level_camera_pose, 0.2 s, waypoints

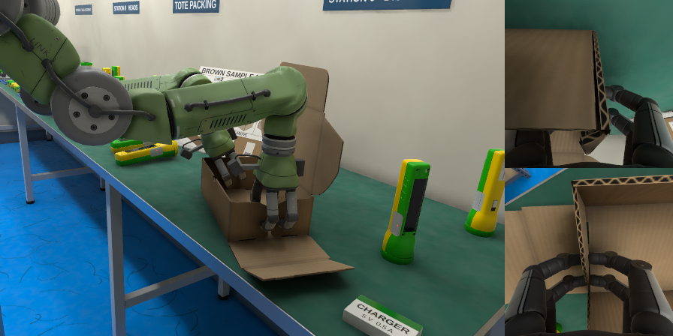R 59 330 659, 0 100 -1, -30 1 95, 0, tips 18 -9 129, 18 6 129, -18 7 130, -18 -8 130. L -20 332 902, 42 90 13, -30 0 95, 10, tips 19 11 127, 18 -15 125, -18 -13 128, -18 12 127. Base. Camera 355, 2 31 95, 100 -7 0
R515582415500600499470501595000t500500500i500500500m500500500r500500500 L495583475542590513470500595010t500500500i500500500m500500500r500500500 B500500500

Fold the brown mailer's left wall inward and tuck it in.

R515583415501600500470500595000t500505496i500491494m500490493r500510495 L495583475542590512470501595000t500493497i500506497m500514491r500487493 B499500500
